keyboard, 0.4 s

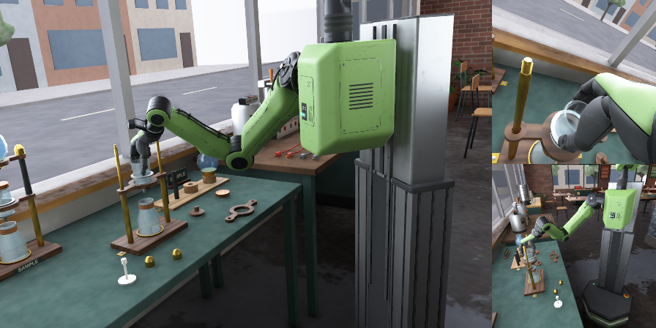R -361 354 1262, -15 99 -4, -56 -5 82, 48, tips 18 13 124, 23 75 125, 6 77 125, -10 44 56. Base. Camera 595, -2 28 96, 100 7 0

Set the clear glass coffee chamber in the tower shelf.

> f17 x15
